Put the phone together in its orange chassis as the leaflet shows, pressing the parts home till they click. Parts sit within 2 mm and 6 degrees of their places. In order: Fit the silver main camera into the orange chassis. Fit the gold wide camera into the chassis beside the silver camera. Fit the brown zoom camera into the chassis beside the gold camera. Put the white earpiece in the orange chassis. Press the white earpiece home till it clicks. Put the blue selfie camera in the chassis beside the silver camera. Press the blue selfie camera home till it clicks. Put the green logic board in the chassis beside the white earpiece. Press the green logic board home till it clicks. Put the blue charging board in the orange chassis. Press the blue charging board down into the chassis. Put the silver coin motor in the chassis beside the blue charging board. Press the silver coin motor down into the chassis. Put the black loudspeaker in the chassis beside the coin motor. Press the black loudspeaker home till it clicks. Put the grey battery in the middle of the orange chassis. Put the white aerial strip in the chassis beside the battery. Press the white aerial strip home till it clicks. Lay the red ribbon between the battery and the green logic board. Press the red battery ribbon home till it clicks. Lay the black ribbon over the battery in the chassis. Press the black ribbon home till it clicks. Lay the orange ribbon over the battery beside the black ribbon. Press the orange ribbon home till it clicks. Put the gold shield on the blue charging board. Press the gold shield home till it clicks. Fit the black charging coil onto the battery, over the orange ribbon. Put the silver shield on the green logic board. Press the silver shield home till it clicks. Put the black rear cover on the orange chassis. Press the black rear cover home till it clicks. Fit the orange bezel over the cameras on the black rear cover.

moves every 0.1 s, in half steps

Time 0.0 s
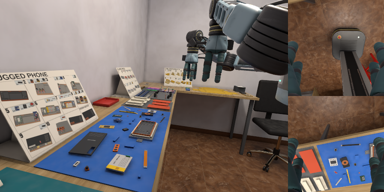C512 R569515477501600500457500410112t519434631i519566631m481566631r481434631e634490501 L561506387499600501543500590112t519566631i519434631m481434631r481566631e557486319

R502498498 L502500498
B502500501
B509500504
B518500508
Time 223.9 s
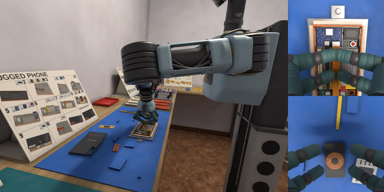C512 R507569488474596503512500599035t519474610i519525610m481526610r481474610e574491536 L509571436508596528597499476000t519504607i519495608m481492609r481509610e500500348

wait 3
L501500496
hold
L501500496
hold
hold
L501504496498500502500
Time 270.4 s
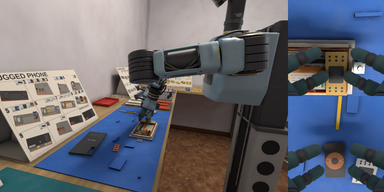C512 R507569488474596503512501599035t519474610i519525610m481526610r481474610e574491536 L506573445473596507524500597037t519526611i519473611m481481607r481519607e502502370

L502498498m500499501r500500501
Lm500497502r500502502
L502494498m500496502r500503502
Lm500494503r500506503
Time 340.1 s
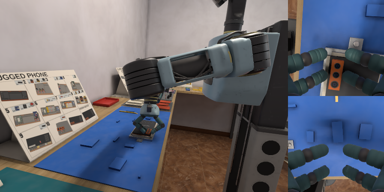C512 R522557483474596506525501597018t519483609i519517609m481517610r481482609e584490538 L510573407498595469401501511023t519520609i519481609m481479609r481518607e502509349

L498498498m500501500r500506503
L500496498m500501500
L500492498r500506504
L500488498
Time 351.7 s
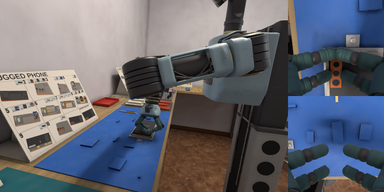C512 R522557483474596506525501597018t519483609i519517609m481517610r481482609e584490538 L510573407493596473403500525000t519506610i519493610m481486609r481514609e502508347

L500486498
L500478498t500498498i500504497m500505497r500495498
L500472498m500504498
L500466498t500497499i500504498r500495498
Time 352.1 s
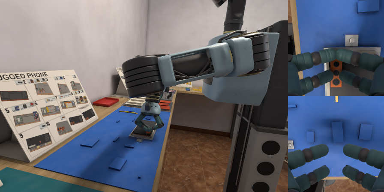C512 R522557483474596506525501597018t519483609i519517609m481517610r481482609e584490538 L510571407493596473403500525000t519506608i519494608m481489608r481513608e501507346

L500466498t500497498i500504497m500505497r500494497
L502474498t500497498i500505497m500506496r500494496
Lt500497498m500507496r500493496
Lt500496498i500506496m500507495r500493495
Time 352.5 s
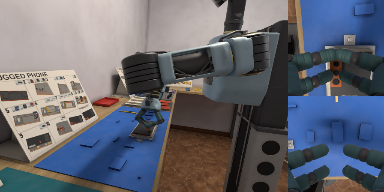C512 R522557483474596506525501597018t519483609i519517609m481517610r481482609e584490538 L510566407493596473403500525000t519506608i519494608m481488609r481512609e501505346

Lt500496497i500506495m500508494r500492494
Li500507495m500509494r500491494
Lt500495497
L500500498500502500500i500507495
L498500500500514500500
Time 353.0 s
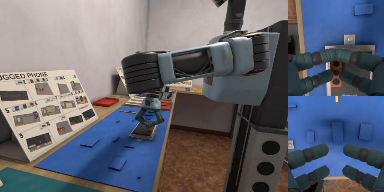C512 R522557483474596506525501597018t519483609i519517609m481517610r481482609e584490538 L510566407493596473403500526000t519505608i519494608m481489609r481512609e501505346

L496502499502530500500
L494502501502548500500
L491502502502560500500
L491502504500570500500
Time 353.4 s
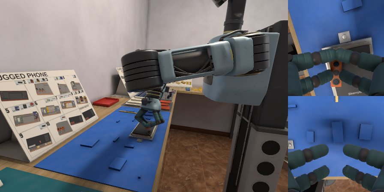C512 R522557483474596506525501597018t519483609i519517609m481517610r481482609e584490538 L509567408486596477413500549000t519505608i519494608m481489609r481512609e501504346

L491502506500578500500
L490502508500586500500
L492502511500592500500
L493504513500598500500
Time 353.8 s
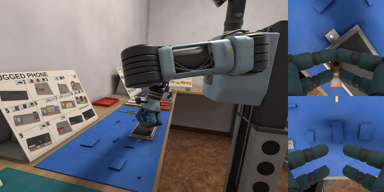C512 R522557483474596506525501597018t519483609i519517609m481517610r481482609e584490538 L507567410478596485444500583000t519505608i519494608m481489609r481512609e500501345

L495504515500602500500
L497504516500606500500
L499504516502610500500e501470474
L501504516502612500500e503472474
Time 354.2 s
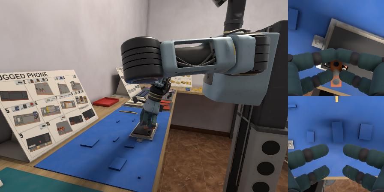C512 R522557483474596506525501597018t519483609i519517609m481517610r481482609e584490538 L506568413473596499498500600000t519505608i519494608m481489609r481512609e500498342

L503504517502612500500
L507504516500612500500
L509502516500612500500
L511502514502610500500
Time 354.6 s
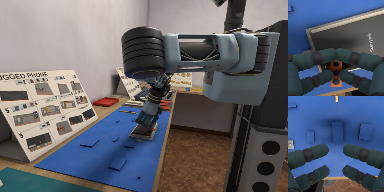C512 R522557482474596506525501597018t519483609i519517609m481517610r481482609e584490538 L507569416478596515555500583000t519505608i519494608m481489609r481512609e501494338

L514502513502608500500
L514504511502604500500
L515504509502602500500e503478484
L513504505500596500500
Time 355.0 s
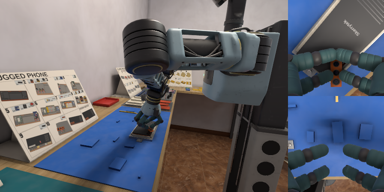C512 R522557482474596506525501597018t519483609i519517609m481517610r481482609e584490538 L509569418489596525591500541000t519505608i519494608m481489609r481512609e502492334

L514502503500590500500
L514502503500582500500
L516502501502576500500
L514502501502568498500
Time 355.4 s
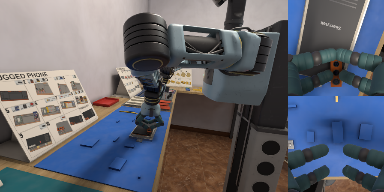C512 R522557482474596506525501597018t519483609i519517609m481517610r481482609e584490538 L511570418501596527600500498000t519505608i519494608m481489609r481512609e502489334

L511502498500558498500
L508500500500540500500
L504500499
hold
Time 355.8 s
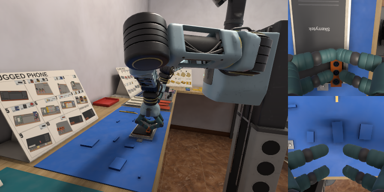C512 R522557482474596506525501597018t519483609i519517609m481517610r481482609e584490538 L512570418507596526597500476000t519505608i519494608m481489609r481512609e502489334

hold
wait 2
L503502496
L505506497
L505512497
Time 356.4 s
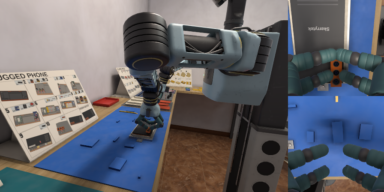C512 R522557482474596506525501597018t519483609i519517609m481517610r481482609e584490538 L513571418507596526597500476000t519505608i519494608m481489609r481512609e502489334

L502514498500498500500
L502510498
hold
L502502498500500500500
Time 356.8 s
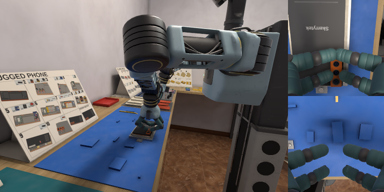C512 R522557482474596506525501597018t519483609i519517609m481517610r481482609e584490538 L513572418507596526597500477000t519505608i519494608m481489609r481512609e502490334

L502500498
Lm500509493
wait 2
L502506498
L500512498
